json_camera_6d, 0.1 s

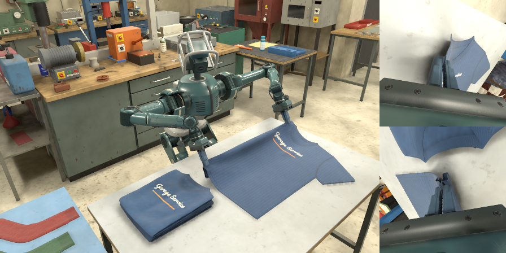R 75 174 1417, 34 94 6, -51 13 85, 4. L 572 -27 1750, 34 94 6, 51 -14 -85, 5. Base. Camera 1724, -4 -88 -48
{"right": {"position": [0.075, 0.174, 1.417], "rotation": [-0.791, 0.324, -0.519, -0.505, 0.132, 0.853], "gripper": 0.004}, "left": {"position": [0.572, -0.027, 1.750], "rotation": [0.790, -0.321, 0.523, 0.508, -0.135, -0.851], "gripper": 0.005}, "base": [0.000, 0.000, 0.000]}

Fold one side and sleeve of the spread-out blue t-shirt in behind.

{"right": {"position": [0.073, 0.175, 1.421], "rotation": [-0.791, 0.323, -0.519, -0.503, 0.139, 0.853], "gripper": 0.000}, "left": {"position": [0.570, -0.026, 1.755], "rotation": [0.789, -0.322, 0.523, 0.506, -0.142, -0.851], "gripper": 0.000}, "base": [0.000, 0.000, 0.000]}
